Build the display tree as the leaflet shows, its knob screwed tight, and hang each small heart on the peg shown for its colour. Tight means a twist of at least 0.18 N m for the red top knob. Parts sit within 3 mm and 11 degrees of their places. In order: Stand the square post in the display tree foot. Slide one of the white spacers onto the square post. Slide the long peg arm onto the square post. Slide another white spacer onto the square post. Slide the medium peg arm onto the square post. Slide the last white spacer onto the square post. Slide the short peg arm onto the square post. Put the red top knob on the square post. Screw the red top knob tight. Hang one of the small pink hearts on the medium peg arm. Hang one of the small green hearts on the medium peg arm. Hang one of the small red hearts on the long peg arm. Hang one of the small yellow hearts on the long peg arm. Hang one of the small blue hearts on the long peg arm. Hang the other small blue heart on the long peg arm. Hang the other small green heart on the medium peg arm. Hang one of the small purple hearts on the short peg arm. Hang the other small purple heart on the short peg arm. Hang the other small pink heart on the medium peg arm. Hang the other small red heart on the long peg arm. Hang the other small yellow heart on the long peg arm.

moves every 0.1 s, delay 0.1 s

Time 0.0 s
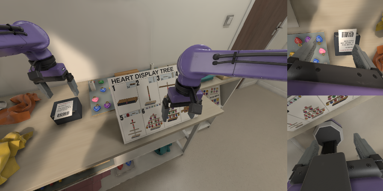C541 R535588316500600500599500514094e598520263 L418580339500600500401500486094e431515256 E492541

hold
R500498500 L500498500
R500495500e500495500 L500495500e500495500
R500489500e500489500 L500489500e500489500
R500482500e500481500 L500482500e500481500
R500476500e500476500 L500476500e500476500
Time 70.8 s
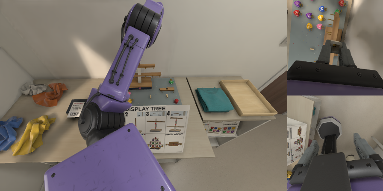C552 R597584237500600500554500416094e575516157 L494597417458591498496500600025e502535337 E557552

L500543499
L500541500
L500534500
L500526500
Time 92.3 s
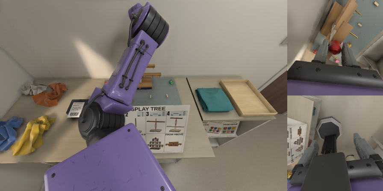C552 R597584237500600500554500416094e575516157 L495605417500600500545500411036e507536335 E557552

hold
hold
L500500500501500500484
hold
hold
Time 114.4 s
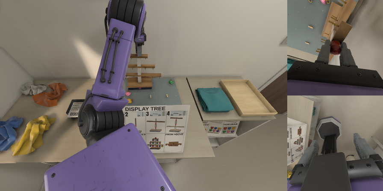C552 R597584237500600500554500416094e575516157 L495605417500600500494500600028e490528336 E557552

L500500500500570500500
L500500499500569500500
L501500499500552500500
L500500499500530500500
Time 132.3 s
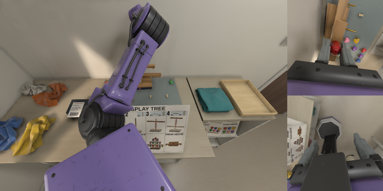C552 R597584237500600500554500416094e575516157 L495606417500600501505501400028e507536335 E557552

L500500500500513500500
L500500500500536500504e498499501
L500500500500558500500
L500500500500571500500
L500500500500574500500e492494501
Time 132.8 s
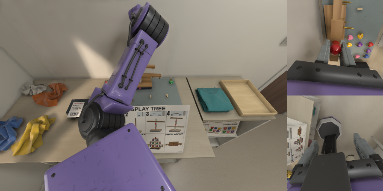C552 R597584237500600500554500416094e575516157 L495606417500600501464501407029e505535335 E557552

L500500500500575501500
L500500500500575501500
L500499500500576501500
L500499500499576501500e488494501
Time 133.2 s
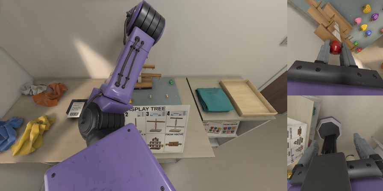C552 R597584237500600500554500416094e575516157 L495606417500600501406500466028e502533335 E557552

L500499500500576500500
L500499500500575500500
L500500499500575500500e487494501
L500500499500575501500
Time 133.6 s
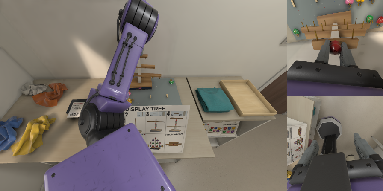C552 R597584237500600500554500416094e575516156 L495606417500600500413500549028e497530335 E557552

L500500500500575501500
L501500500500575501500
L501500500500575500500e482494502
L500499500500563500500
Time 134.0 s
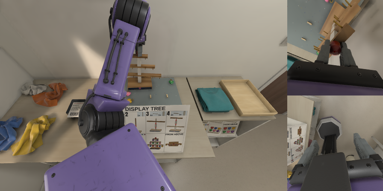C552 R597584237500600500554500416094e575516157 L495606417500600501480499598028e492528336 E557552

L500499499500540500500
L500499500
hold
hold
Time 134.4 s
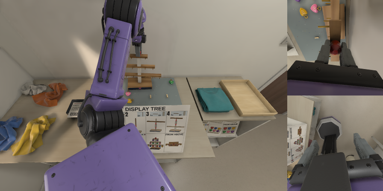C552 R597584237500600500554500416094e575516156 L495606417500600501525499597028e490528336 E557552

hold
hold
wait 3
L500499499500516500500
L500499499500531500500
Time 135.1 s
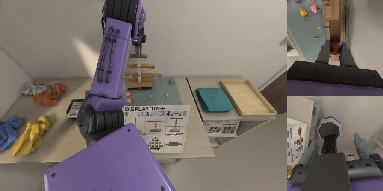C552 R597584237500600500554500416094e575516156 L495606417500600501528500596028e489528336 E557552

L500499499500544500500
L500499500500545500500
L500499500500533500500
hold
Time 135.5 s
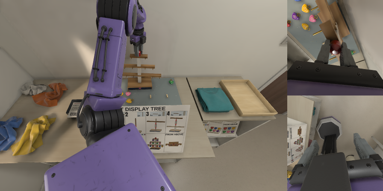C552 R597584237500600500554500416094e575516157 L495606417500600500569500573028e485527337 E557552

hold
hold
hold
L500499499500501500515
L500499499500501500509
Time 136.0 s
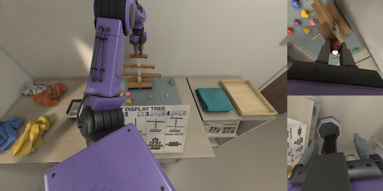C552 R597584237500600500554500416094e575516157 L495606417500600500572500569028e484527337 E557552

hold
L500500500
L500500500500488500500
L500500500500467500500e514502498
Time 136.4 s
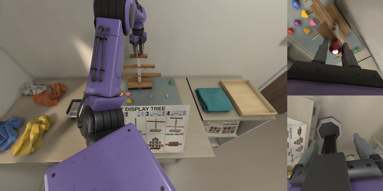C552 R597584237500600500554500416094e575516157 L495605417500600500573500569037e484527337 E557552

L500500500500446500500
L500500500500435500500
L500500500500432500500
L500500500500431500500
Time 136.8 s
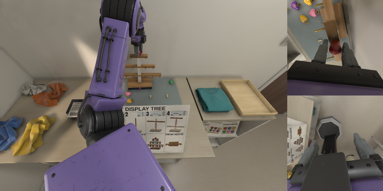C552 R597584237500600500554500416094e575516157 L495605417500600500522500597037e490528336 E557552

L500500500500431500500e520505498
L500500500500431500500
L500500500500443500500
L500500500500464500500
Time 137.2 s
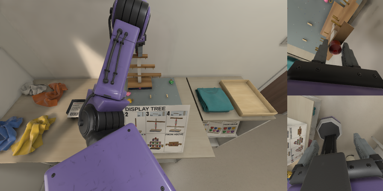C552 R597584237500600500554500416094e575516157 L495606417500600500446499584037e496530336 E557552

hold
hold
hold
hold
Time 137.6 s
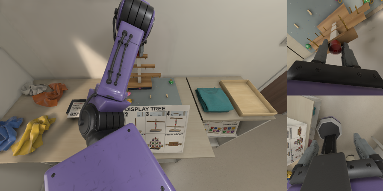C552 R597584237500600500554500416094e575516157 L495606417500600500429499570037e497530336 E557552

hold
hold
L500499499500500500463
hold
hold
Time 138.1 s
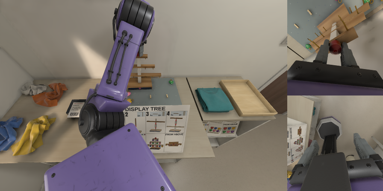C552 R597584237500600500554500416094e575516157 L495606417500600500429500570027e497530335 E557552

L500500500
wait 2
L500500500500508500500
L500500500500522500500
L500500500500536500500e494498500
L500500500500544500500
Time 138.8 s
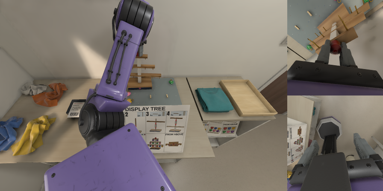C552 R597584237500600500554500416094e575516157 L495606417500600500438500579028e496530336 E557552

L500500500500547500500
L501500500500547500500
L500499500500539500500
L500499499500525500500
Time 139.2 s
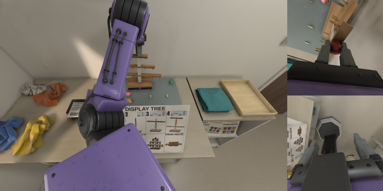C552 R597584237500600500554500416094e575516157 L495606417500600500486500599028e492528336 E557552

L500499499
hold
hold
hold
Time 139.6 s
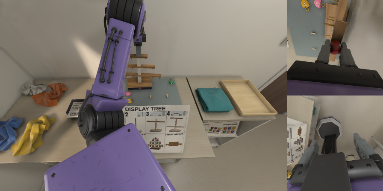C552 R597584237500600500554500416094e575516156 L495606417500600500501500600027e491528336 E557552

hold
L500499500500512500500
L500499500500523500500
L500499500500532500500e493499501
L500499499500533500500
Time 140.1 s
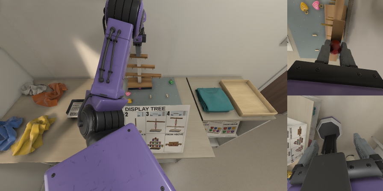C552 R597584237500600500554500416094e575516156 L495606417500600500519500598028e490528336 E557552

L500499499500524500500
L500500499500514500500
L500500500
hold
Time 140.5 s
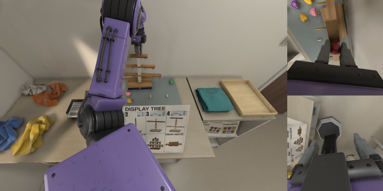C552 R597584237500600500554500416094e575516156 L495605417500600500540500592027e488527336 E557552

hold
hold
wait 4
L500500500500512500500
L500500500500523500500
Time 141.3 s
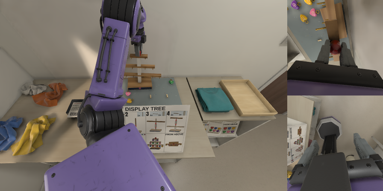C552 R597584237500600500554500416094e575516157 L495605417500600500541500591028e488527336 E557552

L500500500500532500500
L500500500500533500500
L500500500500524500500
hold
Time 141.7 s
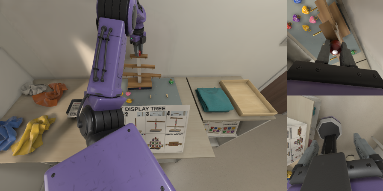C552 R597584237500600500554500416094e575516157 L495605417500600500569500572028e485527337 E557552

L500500499500505500500
hold
hold
L500500500
L500500500500499500500
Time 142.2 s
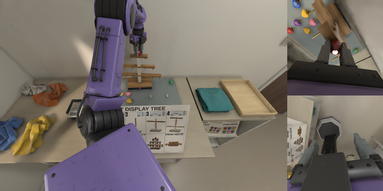C552 R597584237500600500554500416094e575516157 L495605417500600500572500570027e484527337 E557552

L500500500500496500500
L500500500500493500500
L500500500500491500500
L500500500500492500500
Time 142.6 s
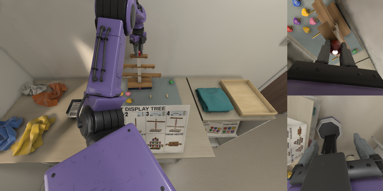C552 R597584237500600500554500416094e575516157 L495605417500600500567500574027e485527337 E557552

hold
hold
hold
L500500500500500500514
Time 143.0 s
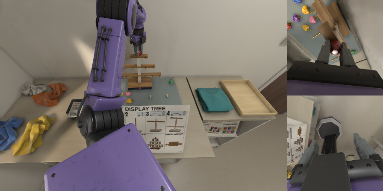C552 R597584237500600500554500416094e575516157 L495605417500600500564500577027e485527337 E557552

hold
hold
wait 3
L500482500
L500468497501497500500e501489489
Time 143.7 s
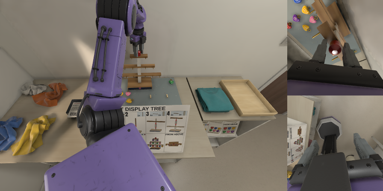C552 R597584237500600500554500416094e575516157 L495605417500600500564500577041e485527337 E557552

L499468485506484499500e507473471
L496483469512468498500e517463453
L491500457516455496500e522460440
L486509452518450494500e525466436
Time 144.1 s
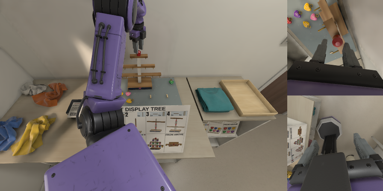C552 R597584236500600500554500416094e575516156 L494598411500600508546493588041e489517324 E557551

L483514452518449491500e524474438
L482518453518449489500
L483519456518450486500
L483519459518451483500
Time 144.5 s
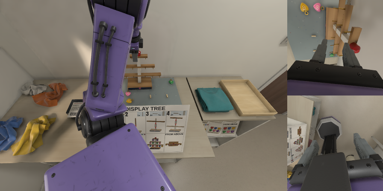C552 R597584237500600500554500416094e575516157 L489602396500595530488470595041e496509304 E557552

L485516465518453480500
L487513471517456480500
L491508482512469485500
L495504491506483492500
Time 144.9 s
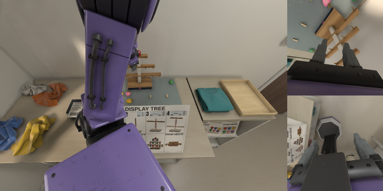C552 R597584237500600500554500416094e575516157 L485607385499587549435462566041e495506293 E557552

hold
hold
hold
hold
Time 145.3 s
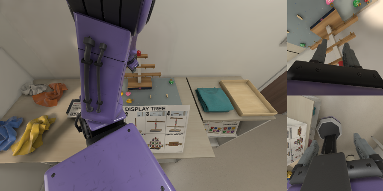C552 R597584237500600500554500416094e575516156 L484608383498586552428463558041e495506292 E557552

L501500500
L503504502500500499500
L509510504500499498500
L516518506499498496500
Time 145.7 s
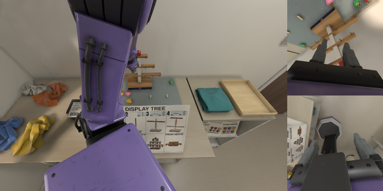C552 R597584237500600500554500416094e575516157 L484608384498586552428463559041e495506293 E557552

L524526508499496494500
L532535509498494492500
L540543508498491489500
L546549505497489487500
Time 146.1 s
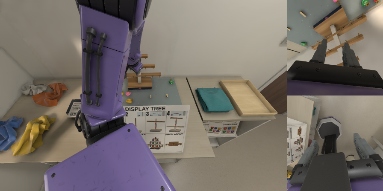C552 R597584237500600500554500416094e575516157 L493617386502586550423469555041e494508304 E557552

L552554500496485484500
L555556496495481482500e485526558
L558556490493476480500e480532561
L557553486491471479500e475538561
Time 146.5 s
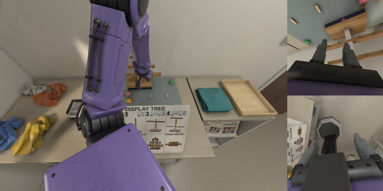C552 R597584237500600500554500416094e575516156 L510635386508588547410487541041e491516322 E557552

L554549482489466479500e470544560
L548543480487461479500e466550556
L541535479485456481500e462555551
L533527481483453482500e459557543
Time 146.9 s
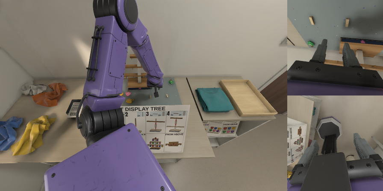C552 R597584237500600500554500416094e575516156 L527652380512591540401512503041e481532341 E557552

L524520483480450485500e457559536
L514514486478450487500e456558527
L504508488476450490500e455555519
L496503491476451492500e455553512
